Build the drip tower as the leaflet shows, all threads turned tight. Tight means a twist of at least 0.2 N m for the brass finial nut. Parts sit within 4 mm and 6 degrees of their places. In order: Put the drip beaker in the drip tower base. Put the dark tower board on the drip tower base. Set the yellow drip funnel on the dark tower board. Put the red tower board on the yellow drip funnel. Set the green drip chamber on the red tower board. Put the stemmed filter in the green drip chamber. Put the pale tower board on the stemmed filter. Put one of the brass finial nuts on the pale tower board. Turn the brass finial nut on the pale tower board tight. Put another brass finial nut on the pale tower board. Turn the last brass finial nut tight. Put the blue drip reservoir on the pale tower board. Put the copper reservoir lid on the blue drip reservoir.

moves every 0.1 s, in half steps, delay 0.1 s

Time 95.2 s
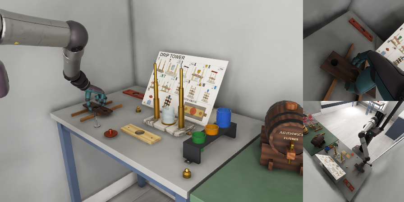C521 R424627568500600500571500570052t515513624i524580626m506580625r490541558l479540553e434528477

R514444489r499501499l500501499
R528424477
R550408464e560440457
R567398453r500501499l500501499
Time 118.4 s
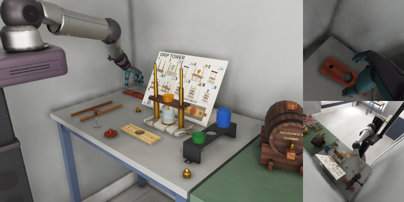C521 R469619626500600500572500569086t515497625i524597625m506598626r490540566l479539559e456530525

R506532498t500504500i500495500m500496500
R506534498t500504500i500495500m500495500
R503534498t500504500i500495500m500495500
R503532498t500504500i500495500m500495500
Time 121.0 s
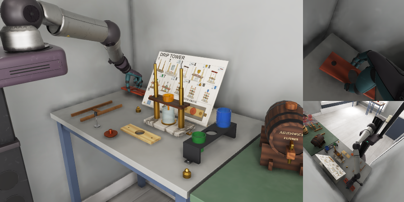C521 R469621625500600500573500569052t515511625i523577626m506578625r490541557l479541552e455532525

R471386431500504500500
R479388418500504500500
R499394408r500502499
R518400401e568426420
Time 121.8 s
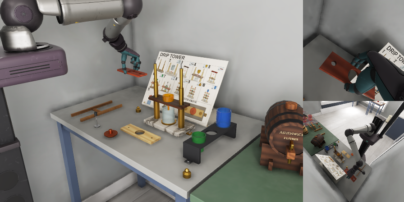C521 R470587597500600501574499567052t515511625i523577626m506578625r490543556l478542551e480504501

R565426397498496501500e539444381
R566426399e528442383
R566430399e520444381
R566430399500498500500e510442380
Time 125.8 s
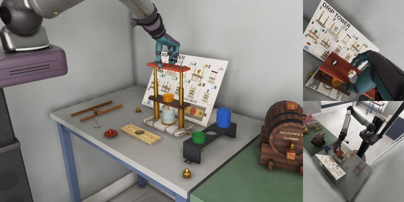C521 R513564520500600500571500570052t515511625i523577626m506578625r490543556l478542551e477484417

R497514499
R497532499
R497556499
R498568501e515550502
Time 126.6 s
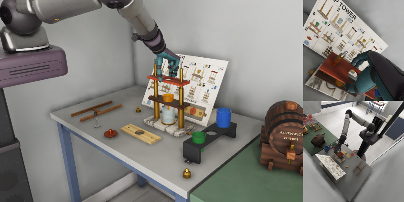C521 R513579520500600500571500570052t515511625i523577626m506578625r490543556l478542551e480493418

R497516499
hold
R497500499
hold
hold
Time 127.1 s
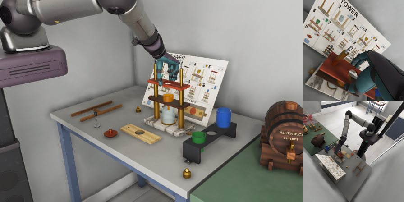C521 R513582520501600500571500570052t515511625i523577626m506578625r490543556l478542551e480497418

Rt501520498i499490499m500490498
R497498499t500501500i500499500m500499500
R497496499t500498500i500502500m500502500
R497494499t500496500i500504500m500504500
R497484499t500493500i500511500m500511500r500499502l500499501
R496472498t500490499i500514499m500514499r500500504l500498505
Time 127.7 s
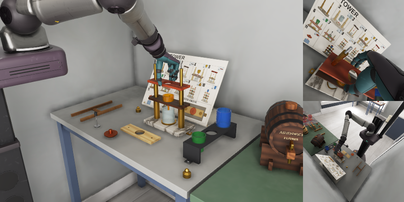C521 R513582520501600499571500570059t515507625i523581626m506581626r490543556l478542551e480496418

R488462489500502500500t500494499i500510499m500510499r500499504l500499504e488474484
R477458474500504500500t500499500i500504500m500504500r500498506l501498504e479472471
R462464448499510498500r500498505l501499504e466474450
R454472423499514498500r500500503l501499504e452476436
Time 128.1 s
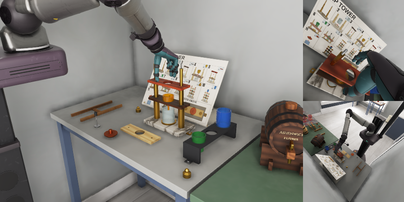C521 R511576517501600499572500569078t515500624i523593625m506593625r490541562l478539556e479492416

R458488399498520497500r500500502e441484426
R471504386496524498500r500500502e434494418
R496522382496528498500l500500501e437506426
R521532383496532498500e444516438
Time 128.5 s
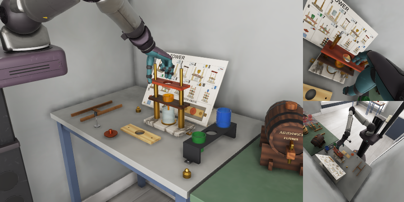C521 R505574500502600498580499560077t515501625i523592626m506593626r490541565l479539559e469489404

R546542389496536498500e457526451
R563550394494538499500e471534466
R574558399494540499500e484544479
R578564403494542499500e493550485
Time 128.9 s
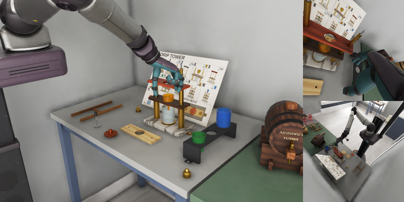C521 R513582481502600495591500541077t515501625i523592626m506593626r490541566l479539560e461493394

R580568409496542498500e500558493
R580570414494542499500e506560498
R576566421496540498500
R568558431497536499500
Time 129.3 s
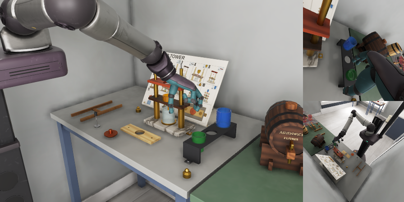C521 R527594465501600492598500517077t515501625i523592626m506593626r490541566l479539560e460502392

R554544447499528498500
R538532462499520498500
R519518478
R508506490e497514499
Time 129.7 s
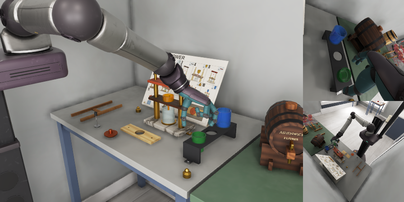C521 R537602456500600492600500501077t515501625i523592626m506593626r490541566l479539560e462508393

hold
hold
hold
R498510501t500504500i500496500m500495500
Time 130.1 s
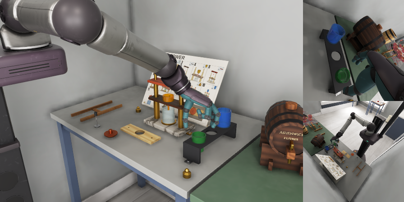C521 R537602455500600491600500500077t515501625i523592626m506593626r490541566l479539560e462510393

R499522503
R499532503t500504500i500496500m500495500
R499534503t500504500i500496500m500495500
R498534501t500504500i500496500m500495500e503528505
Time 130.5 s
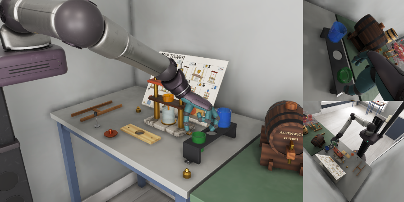C521 R538606455500600491600500500068t515505625i523588626m506587626r490541566l479539560e463512394

R497534502t500504500i500496500m500495500e504528507
R498534501t500504500i500496500m500495500e499532503
R498528501500500500500t500504500i500496500m500495500
R498520501t500504500i500495500m500495500
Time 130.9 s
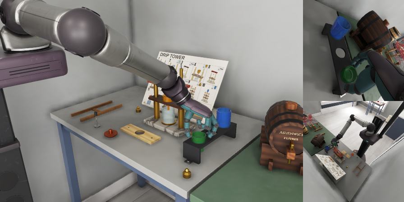C521 R538612455500600491600500500057t515510625i523583626m506581626r490541566l479539560e463517395

Rt500504500i500495500m500495500
Rt500504500i500495500m500494500
Rt500504500i500495500m500494500
Rt500499500i500495500m500499500
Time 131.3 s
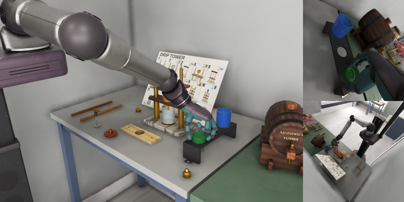C521 R538614456500600491600500500047t515514625i523577626m506575626r490541566l479539560e463519395

Rt500499500i500494500
Rt500502500i500499500m500498499
R497496499t501511499i500497499m500494498r500500499l500501499
R497486499t501520497i500493498m500491497r500500497l501500497
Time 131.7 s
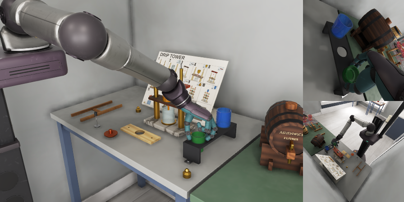C521 R538614455500600491600500500046t515512625i523574626m506573625r490541566l479539560e463519395

R498472501t502524496i499490498m500489497
R498452501t501523496i499490498r500500497l501501497
R497438502t501523496i499488498m500488497r500500497l501501497e494460490
R497430502
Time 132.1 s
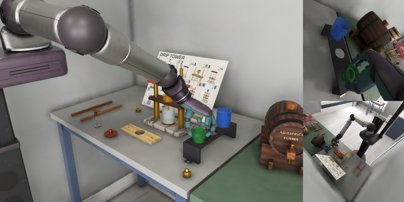C521 R538609455500600491600500500043t515515624i524573625m506573625r490541562l479540556e463516395

R493428504500498500500r500500497l500500498
R483426518500492500500
R469424534500486500500r500501497l500500498e490448492
R451420554500478500500e490446495
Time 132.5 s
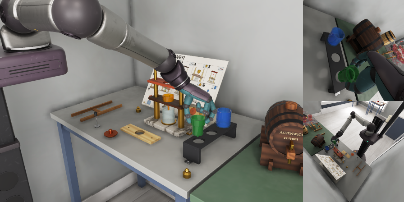C521 R537597457500600492600500503043t515515625i524573626m506572625r490541559l479540553e462507393

R441418568500474500500e493444500
R433418578500468500500r499501498l500501499e496438505
R430420584500466500500e499440510
R428424588501464502500e500444512
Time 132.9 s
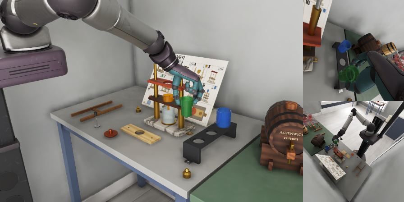C521 R527583468502600492598500518043t515515625i524573626m506572625r490542557l479540552e461497393

R428424588501466502500e504444521
R432426590500464500500t502524495r500501499l500501499e508446524
R437428592498464501500e514448529
R448434597500464500500e522456538
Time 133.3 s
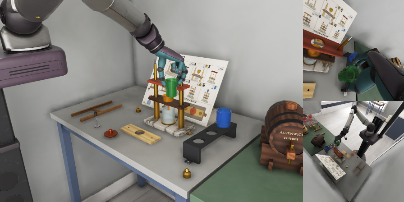C521 R515570484504600492592500539043t515515625i524573626m506572625r490543556l478541551e461488396

R461442600500464500500e530462547
R481460602500466500500e541478557
R499478600501468502500e547494560
R516496596501470502500e552512564
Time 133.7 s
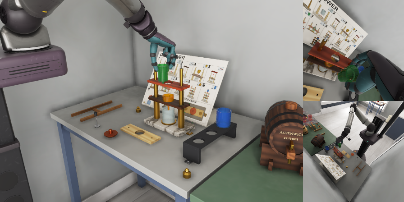C521 R510561501505600492582500557042t515515624i524573626m506572625r490543556l478542551e466481404

R525510588500474500500e552520564
R526516571500480500500e544524555
R520514551502486499500
R510508527502492499500
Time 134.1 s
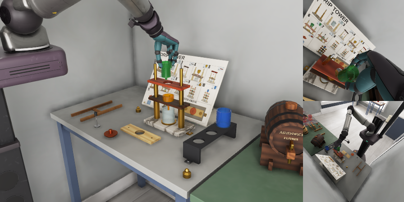C521 R514563516505600493573501569042t515515624i524573626m506572625r490543556l478542551e475483415

hold
hold
hold
R499510498
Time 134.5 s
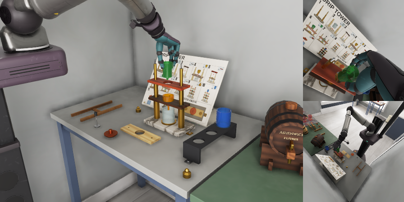C521 R515564518506600494571500571042t515515624i524573626m506572625r490543556l478542551e477485417

R499520498
R499528498
R497532499
R497538499
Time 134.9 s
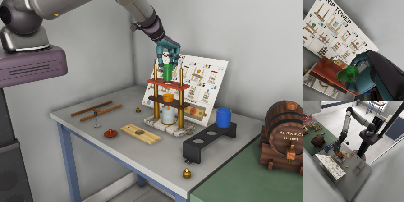C521 R515567518506600494571500571042t515515624i524573626m506572625r490543556l478542551e478486417

R497544499e510536501
R499548498e510540501
R499544498e509540504
R497536499
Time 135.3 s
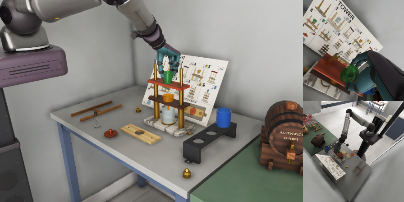C521 R515575518506600494571500571042t515515624i524573626m506572625r490543556l478542551e479491418

R497524499
R497512499
hold
hold
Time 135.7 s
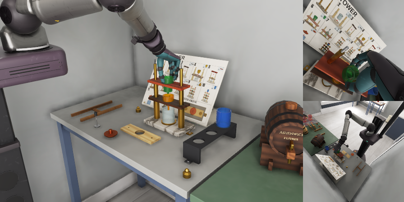C521 R515579518506600494571500571042t515515624i524573626m506572625r490543556l478542551e480495418

hold
Rt501512499i499494499m500494499
R497498499t500501500i500499500m500499500
R497496499t500498500i500502500m500502500
R497494499t500496500i500504500m500504500
R498482501t500493500i500511500m500511500r500499502l500499501
R497470499t500494500i500509500r500497503l501498505
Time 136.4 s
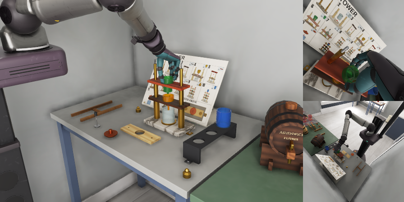C521 R515579518506600494571500571048t516512625i524575626m506575626r490543556l478542551e480495418

R492460495501498497500t499500500i500505500m500506500r500498506l500499504
R480456487502496499500t500503500r500499504l501498504e482470478
R458458475502490499500l501499504e470468460
R433466462501484502500r500500502l501499504e460470447
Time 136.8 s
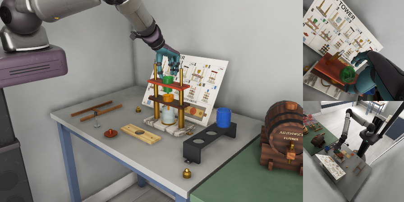C521 R514573517507600494570499571060t515509625i524584626m506584626r490540561l478540555e478490417

R410484458503476501500r500500502e453482437
R393504461504472502500r500500502e454496434
R381526476506468501500r500500502l500500501e465518449
R375542489507466503500r500500502e477536460
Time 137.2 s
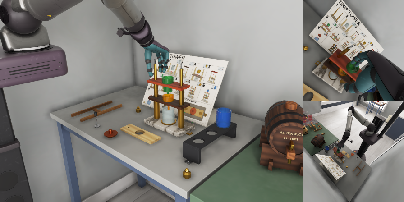C521 R501570511507600497561498579058t515510625i524583626m506584626r490540563l479539559e471487407

R373554505507466503500r500500502e492556472
R375558515505466504500i499500500e504574488
R377562523505466504500e512586500
R379564526505466504500e516588511
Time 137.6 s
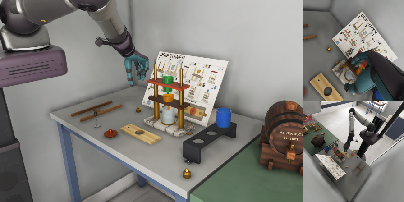C521 R480578510506600501544496590058t515510625i524583626m506584626r490540566l478539559e469496401

R381566528505466504500
R381566528505466504500e516596525
R381566528505466504500e512602530
R382564527504468502500e510604534
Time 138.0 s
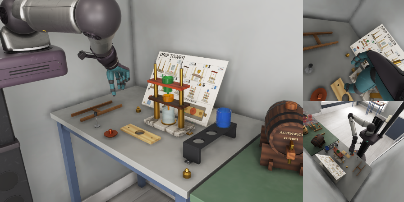C521 R459590515503600505525494597058t515510625i523584626m506584626r490540566l478539559e472511404

R388560525502470503500e510594539
R401552522501472502500e509582544
R422542519500478500500
R445530514500484500500
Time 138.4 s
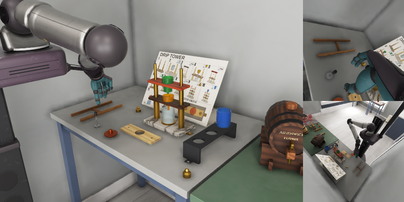C521 R440600520501600507507493599058t515510625i523584626m506584626r490540566l478539559e473528410

R469516508
hold
hold
hold
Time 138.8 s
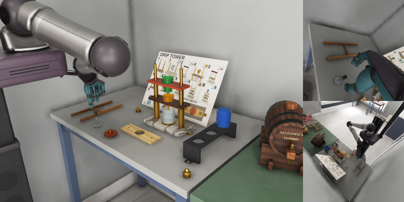C521 R433604522500600507500493600058t515510625i523584626m506584626r490540566l478539559e474534414

hold
hold
R500500500
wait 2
R500508500t500504500i500496500m500494500
R503516501
R503522501t500504500i500496500m500494500
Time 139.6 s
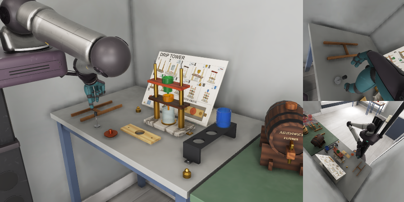C521 R433605522500600507500493600054t515512625i523582626m506581626r490540566l478539559e474534414

R504522502t500504500i500495500m500494500
R501522502t500504500i500495500m500494500e491518501
R501524502t499504500i500494500m500494500
R501524502t499504500i500494500m500494500
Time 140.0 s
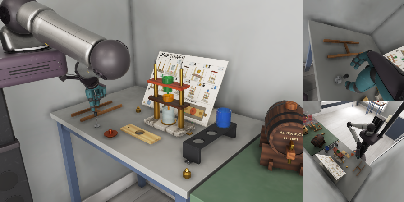C521 R434609522500600507500493600042t516517625i523576626m506573626r490540566l478539559e474536414

R501524502t500505500i500494500m500494500
R501522502t500505500i500494500m500494500
R498522501t500505500i500493500m500494500
R497522499t500506500i500493500m500494500
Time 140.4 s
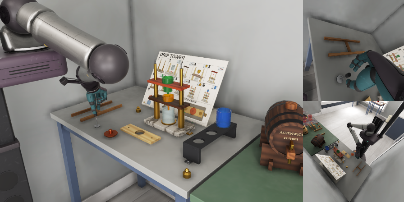C521 R434613523500600507500493600030t515522625i523568626m506566626r490540566l478539559e473539414

R499522498t500506499i500493499m500494499
R499514498t500506499i500493499m500494499
Rt500505500i500494500m500494500
Rt500504500m500495500
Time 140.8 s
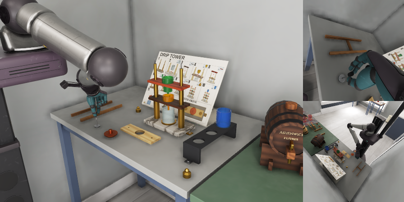C521 R434616523500600507500493600014t515529624i523559625m506558625r490540566l478539559e472541415

Rt500504500i500495500m500495500
Rt500505500i500494500m500495500
Rt499500500i500494500
Rt500506498i499497498m500498498
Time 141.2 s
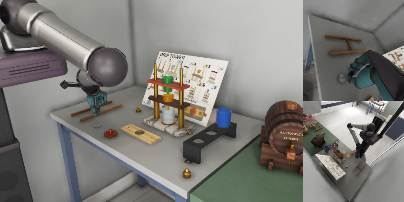C521 R434616523500600507500493600006t515532625i524554626m506553626r490540566l478539559e472541415

Rt501513496i498496497m499496497r500500497l501501498
Rt502519493i498495496m499494495
Rt502517494i499493497r500500497l501501497
Rt502516495i498490497m500493497r500500497
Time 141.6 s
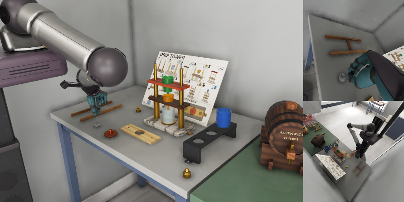C521 R434616523500600507500493600003t515535623i523555625m506551624r490540563l479540558e472541415

Rt502514496i498489496l500500498
R500488500r500500497l500500498e501496497
R503472501t501514495l500500498e504486495
R518448498500506500500t501515495r500501497l500501498e509466492
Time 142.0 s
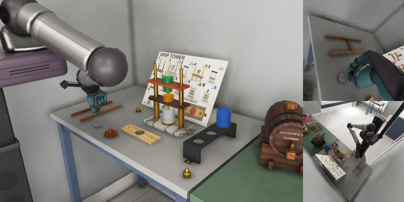C521 R434616523500600507500493600002t516535624i525554626m506550624r490540560l479540555e472541414

R534428498500510500500e515446486
R559414496500518500500r500501498l500501498e517424482
R578406493500522500500e514408477
R592404492500526500500r500501498l500501498e509398473
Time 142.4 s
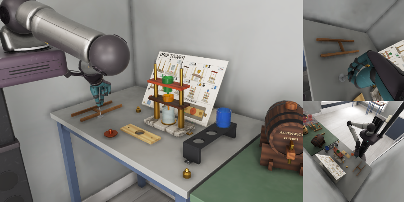C521 R441603522500600507507493599002t515535624i525554626m506550624r490541558l478541552e474533413

R597406493499528498500e507396477
R599406492499528498500e499396477
R600408494499530498500
R603410492500530500500
